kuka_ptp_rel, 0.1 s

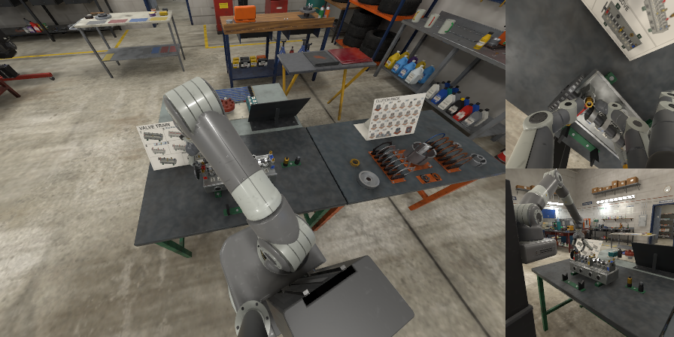R joints -20 45 -11 91 -3 52 51, 653 123 206, 1 0 -100, 49 -87 0, 18, tips 0 -22 176, 30 121 160, 0 20 178, -30 121 160. Torso joints 901. Base. Head -26 55. Camera 5 125 960, 52 -25 -82, -44 -90 0

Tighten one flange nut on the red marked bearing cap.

PTP_REL {A1 2.23, A2 -0.03, A3 3.03, A4 -0.21, A5 -2.95, A6 0.16, A7 -10.59}
GRIP(17.9)
